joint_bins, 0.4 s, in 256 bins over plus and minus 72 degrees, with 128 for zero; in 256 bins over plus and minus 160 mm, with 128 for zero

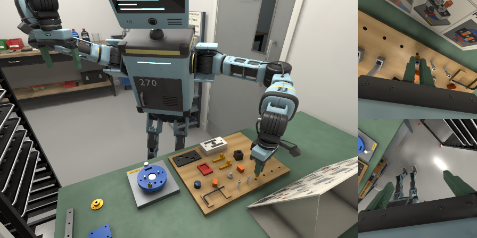R joints 138 47 -84 98 117 -115 58, 410 -257 410, 0 0 -100, 0 -100 0, 110. L joints 108 71 -104 89 -89 78 -109, 468 494 71, 1 0 -100, 80 -60 0, 11. Torso joints 481. Base. Camera 1008 296 603, -83 -16 -53, -19 98 0

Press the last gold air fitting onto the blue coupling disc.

128 128 128 128 128 128 128 255 134 126 129 131 129 134 133 0 127 128 128 128
